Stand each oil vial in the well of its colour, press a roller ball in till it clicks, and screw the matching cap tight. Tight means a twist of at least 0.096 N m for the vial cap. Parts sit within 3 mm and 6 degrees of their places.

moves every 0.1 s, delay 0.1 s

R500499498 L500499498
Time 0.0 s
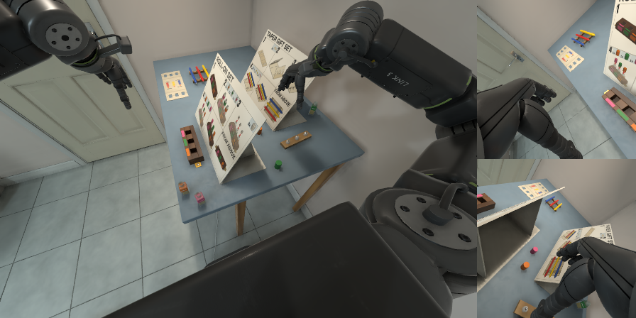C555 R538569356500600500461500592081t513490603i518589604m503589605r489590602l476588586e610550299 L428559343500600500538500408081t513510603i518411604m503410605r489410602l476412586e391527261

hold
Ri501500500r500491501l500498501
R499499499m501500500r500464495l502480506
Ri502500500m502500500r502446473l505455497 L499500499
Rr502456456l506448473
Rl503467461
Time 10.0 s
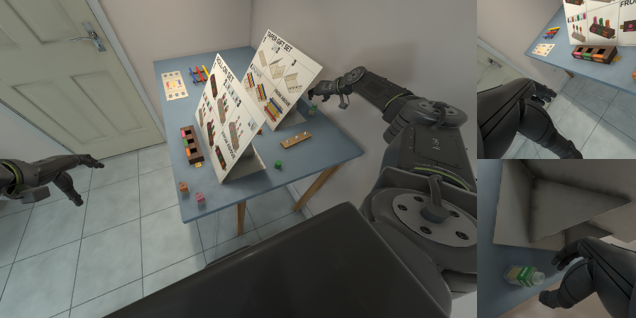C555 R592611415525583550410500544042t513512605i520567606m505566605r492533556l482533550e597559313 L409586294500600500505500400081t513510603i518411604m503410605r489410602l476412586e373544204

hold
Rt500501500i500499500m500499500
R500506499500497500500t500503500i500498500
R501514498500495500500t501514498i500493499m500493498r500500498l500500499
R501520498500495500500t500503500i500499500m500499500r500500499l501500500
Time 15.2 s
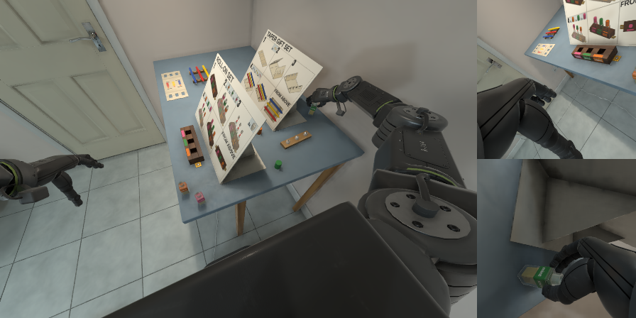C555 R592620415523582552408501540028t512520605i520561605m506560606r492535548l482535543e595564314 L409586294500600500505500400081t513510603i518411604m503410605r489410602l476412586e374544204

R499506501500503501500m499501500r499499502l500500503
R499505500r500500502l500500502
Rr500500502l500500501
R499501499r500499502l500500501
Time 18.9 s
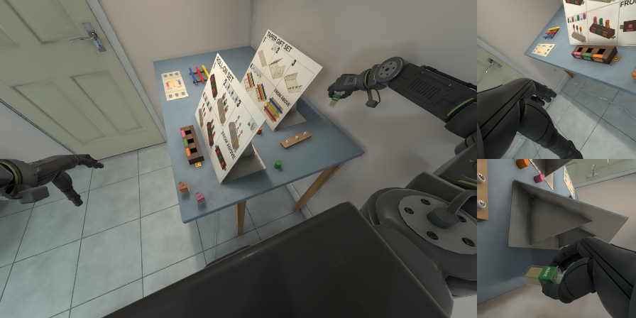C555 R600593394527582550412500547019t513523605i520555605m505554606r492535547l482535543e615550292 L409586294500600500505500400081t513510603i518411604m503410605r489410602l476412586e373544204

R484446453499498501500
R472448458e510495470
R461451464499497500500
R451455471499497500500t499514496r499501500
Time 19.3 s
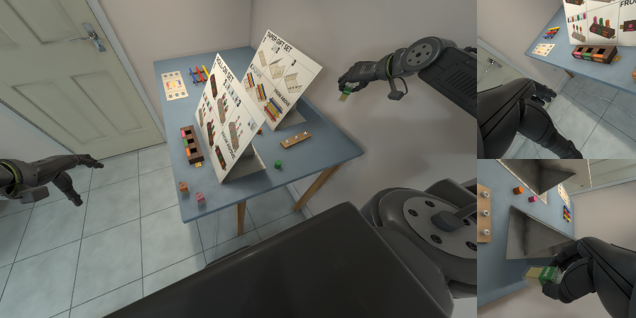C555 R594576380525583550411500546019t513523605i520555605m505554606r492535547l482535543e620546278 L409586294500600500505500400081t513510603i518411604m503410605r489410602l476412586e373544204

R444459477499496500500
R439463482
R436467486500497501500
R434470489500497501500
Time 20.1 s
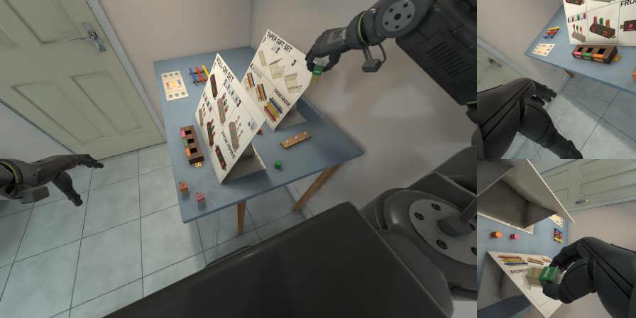C555 R555554370523583551409500540019t512523605i520555605m505554606r491536547l482535543e616546290 L409586294500600500505500400081t513510603i518411604m503410605r489410602l476412586e373544204

R428484496e462496552
R428486497e458489549
R428489497500501501500e457479543
R428492498500502500500e454473539
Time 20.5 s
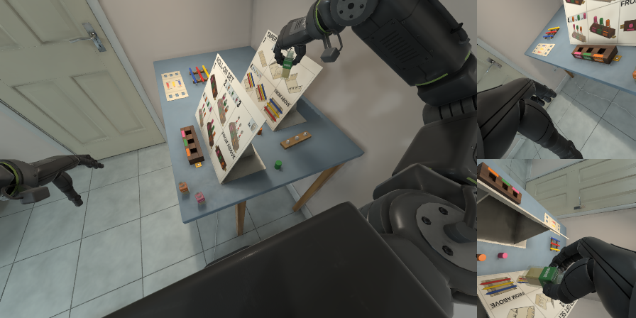C555 R531550369523583551408500540019t512523605i520555605m505554606r491536547l482535543e604546307 L409587294500600500505500400081t513510603i518411604m503410605r489410602l476412586e374544204

R427494498501503500500e452467534
R427498498501504500500e447463530
R427502498501506500500e446460524
R428507497501508501500e441458519
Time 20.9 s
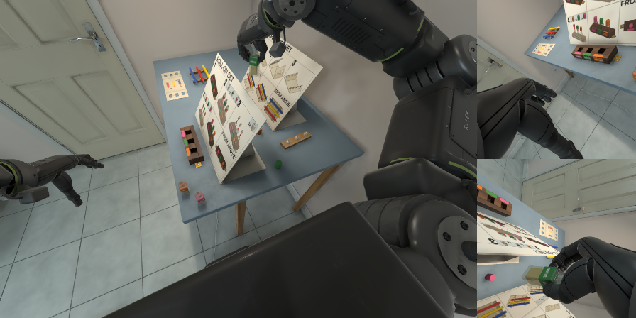C555 R508548369525583550410501544019t512523605i520555605m505554606r491536547l482535543e589536319 L409587294500600500505500400081t513510603i518411604m503410605r489410602l476412586e374544204

R429512496501509501500e436457514
R431518496501511501500e431458508
R433525495500513500500e425461503
R437532494500516500500e420466498
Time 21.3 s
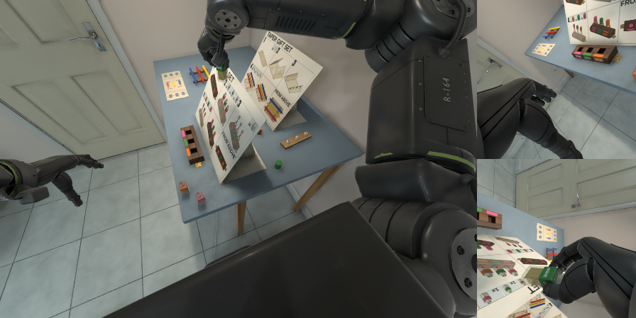C555 R484552368530583547416501554019t512523605i520555605m505554606r491536547l482535543e568522324 L409587294500600500505500400081t513510603i518411604m503410605r489410602l476412586e374544204

R440539493500518501500e415472492
R446545492501520501500i500495499m500490496e414482488
R451551492501520501500e417499489
R458556492501520501500e424518493
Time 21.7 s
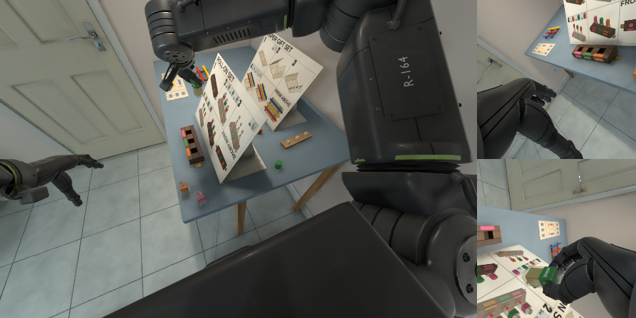C555 R465565366540583539428501570019t512523605i520555605m506554606r491536547l482535543e542511323 L409586293500600500505500400081t513510603i518411604m503410605r489410602l476412586e374544204

R464561492501520501500e431533496
R471566492500519501500e440544498
R476569492500518501500e451556501
R482569493500515501500e462566504
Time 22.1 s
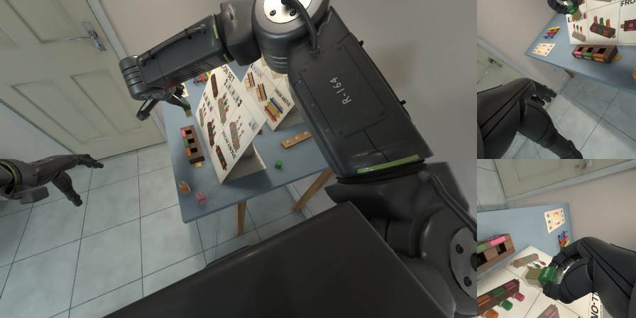C555 R454584363547583530446500584019t512523605i521555605m506554606r491536547l482535543e519519321 L409586294500600500505500400081t513510603i518411604m503410605r489410602l476412586e374544204

R488567494500512501500e470563502
R494558496500509500500e478553499
R499547498t501514496m499490495
R501530498500503500500
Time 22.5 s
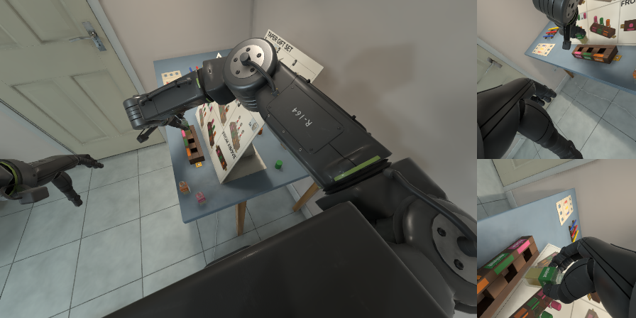C555 R449605362551583524458500591019t512523605i521555605m506554605r491536547l482535543e508538321 L409586293500600500505500400081t513510603i518411604m503410605r489410602l476412586e374544204

hold
hold
hold
hold
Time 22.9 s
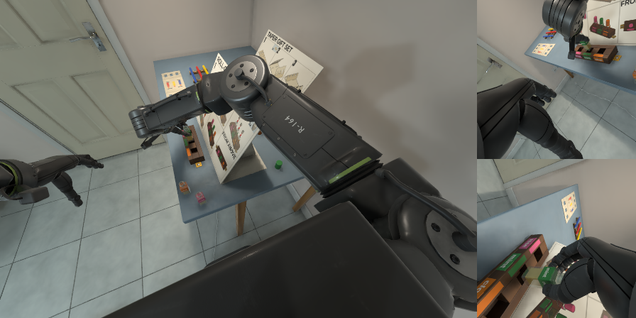C555 R449611361551583523460500591019t513522605i520554605m506554605r491536547l482535543e506543321 L409587293500600500505500400081t513510603i518411604m503410605r489410602l476412586e374544204

hold
hold
hold
R503500500
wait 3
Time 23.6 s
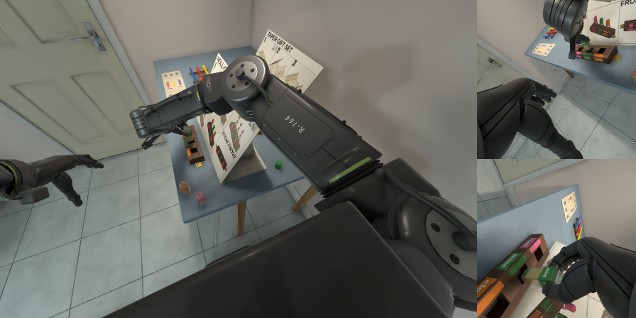C555 R449611362551583523459500591019t513522605i520554605m506554605r491536547l482535543e506544321 L409587293500600500505500400081t513510603i518411604m503410605r489410602l476412586e374544204

hold
R502503500499501501500
R502506500499501502500t502515497
R501509500e500512501
R501509500500501502500e502512501
R501507500
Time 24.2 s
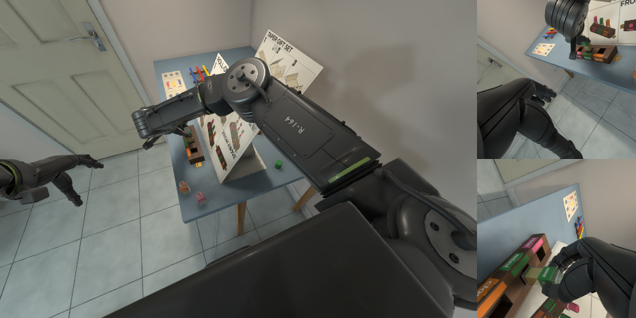C555 R449613362550584522460500592019t514522605i520554605m506553605r491536547l482535543e507545321 L409587293500600500505500400081t513510603i518411604m503410605r489410602l476412586e374544204

hold
hold
hold
R502504499
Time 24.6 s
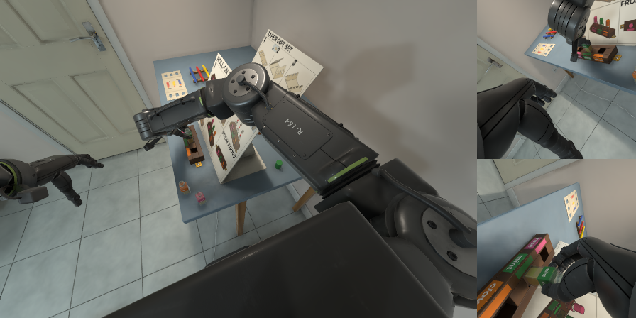C555 R449614362550584521461500592019t514522605i520554605m506553605r491536547l482535543e507547321 L409586293500600500505500400081t513510603i518411604m503410605r489410602l476412586e374544204

R502509499
R502513499t500515496m499492497e499514499
R501514499e500516499
R501510500
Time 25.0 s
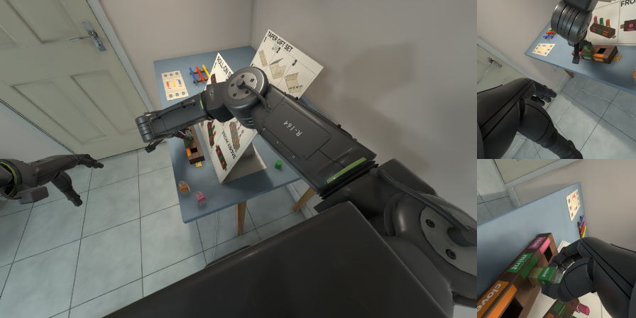C555 R449618362550584521461500592019t514522605i520554605m505553605r491536547l482535543e507549321 L409586294500600500505500400081t513510603i518411604m503410605r489410602l476412586e374544204

hold
hold
hold
hold
Rt500511497i499497499m500493497
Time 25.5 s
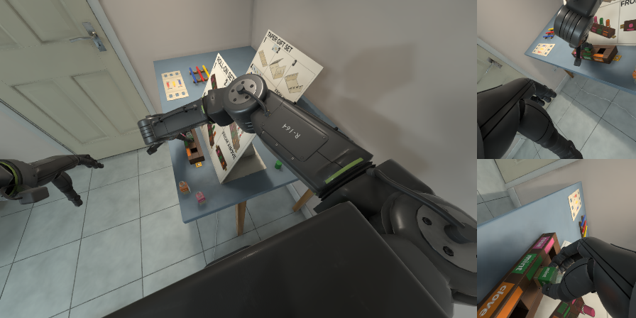C555 R449620362550584521461500592019t513522605i520555605m505554605r491536547l482535543e507552321 L409586294500600500505500400081t513510603i518411604m503410605r489410602l476412586e374544204

Rt500504499i500499500m500498499
Rt500499500i500501500m500501500
Rt500499500i500501500m500501500
Rt500498500i500502500m500502500
R502498499t500498500i500503500m500502500
R502489499t500494500i500506500m500506500r500499501l500499501e499490500
R502479499t500494499i500507500m500507500l500500502e500482500
R501472499t500496499i500505500r500498505l500499503e499476499
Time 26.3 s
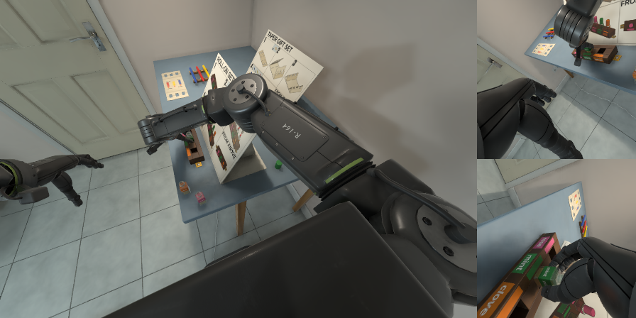C555 R449619362550584521461500592027t513518605i520559605m505558605r491536547l482535543e507551321 L409586293500600500505500400081t513510603i518411604m503410605r489410602l476412586e374544204

R501473499r500499504l501498505e500479499
R501481500e500487499
Rr500500502l500500502e499494499
Rl500500501
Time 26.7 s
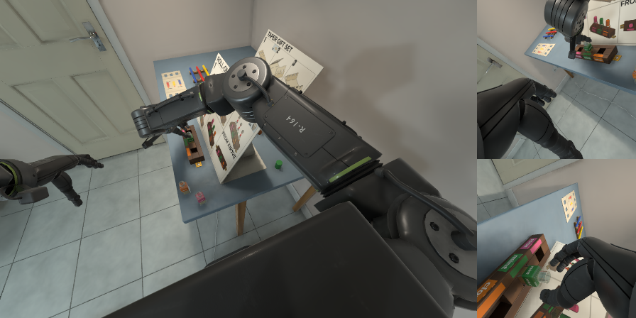C555 R449611362550584521461500592036t513514604i520564605m505563605r491534552l482533548e507544321 L409586294500600500505500400081t513510603i518411604m503410605r489410602l476412586e374544204

Rr500500502l500500501
R502499499t500501500
Rr500500502l501500501
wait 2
Rr500500501
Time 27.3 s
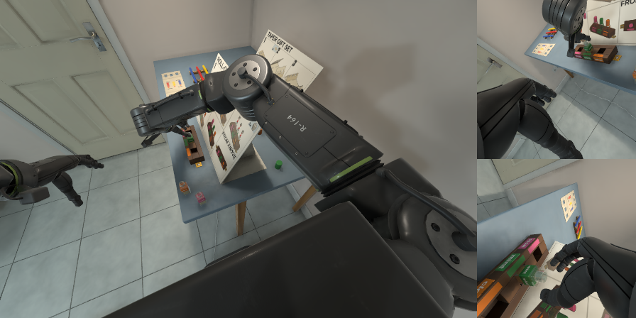C555 R449610362550584521461500592036t513515604i520564605m505563605r491534555l482533550e507544321 L409587293500600500505500400081t513510603i518411604m503410605r489410602l476412586e374544204

R501499499 Li501500500r500507501l500501501
Lm501500500r500532497l501517506
Li502500500m502500500r501553476l505544499
Lr502547460l506553476
Lr501523459l504535460
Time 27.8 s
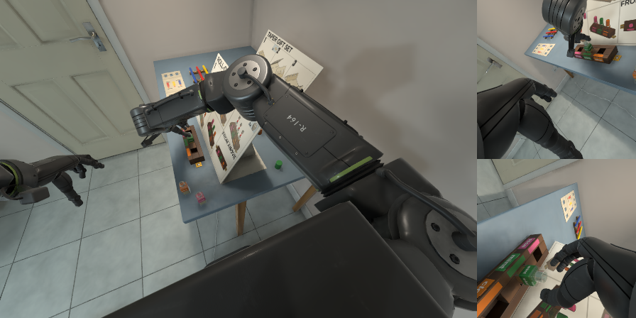C555 R449610362550584521461500592036t513515604i520564605m505563605r491534555l482533550e507544321 L409587293500600500505500400081t513510603i519411604m505410605r491454590l480444590e374544204

hold
Lr500500493l500500485
Lr501500498l501500498
R504492499500499500500 Lt500495501i500508501m500506500r500500498l500500498
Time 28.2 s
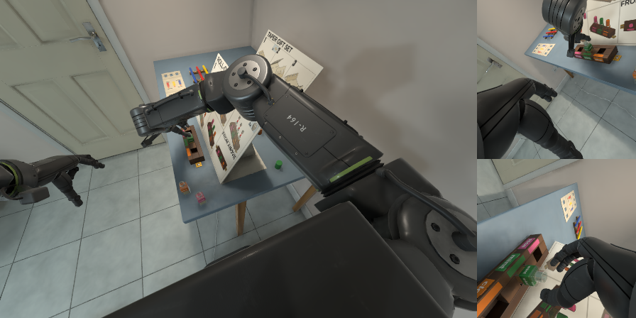C555 R449610362550584521461500592036t513515604i520564605m505563605r491534555l482533550e507544321 L409587293500600500505500400081t513511603i520411604m505410605r491467558l482467552e374544204

R509480497e508481502 Lt500489501i500514501m500511500l500500498
R518465495500498500500e516465504 Lt500489501i500514501m500512500r500500498
R527453492501497499500e524449502 Lt500487500i500511500m500512500
R536446490e530437497 L508502501500499500500t500488500i500510500m500512500
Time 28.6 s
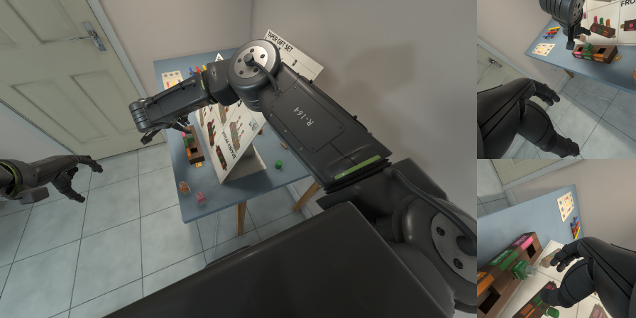C555 R452604361549584522459500591036t513515604i520564605m505563605r491534555l482533550e510538322 L409586293500600500505500400064t513500605i520425606m505422605r491466556l482467550e374544204

R542444489501498499500e532431490 L518507504500497500500t500494500i500504500m500507500
R546445488500498499500e538435488 L532514508500494500500t500495500i500504500m500505500
R549447489500498499500e542440484 L543520512501491501500t500496500
R551448490500498499500e546446482 L551525515501489500500t501484498i500508499m500507499r500500498l501499498
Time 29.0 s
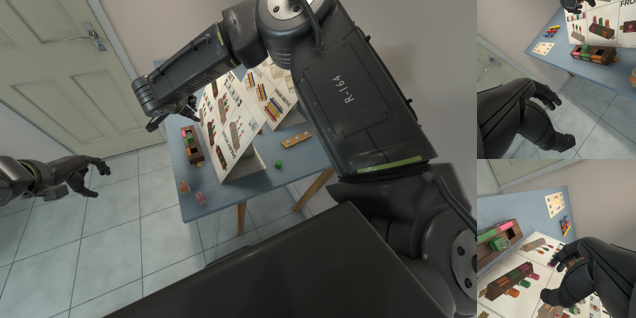C555 R465586358549583526456498590036t513515604i520564605m505563605r491534555l482533550e520517321 L415589295500600500509500400047t513491605i520432606m505431605r492466555l482468550e374543208

R553450491500498499500e548449477 L555528517501489500500t500499500i500501500m500501500r500499500l501500500
R555452491500498499500e551453474 L556528517501490499500t500502500i500499500r500500501
R557454492500497499500e557463475 L558526517501491499500m500498500r500500501l500500501e524493585
R559458494500496500500e565474478 L558524517501491499500i500498500e534485586
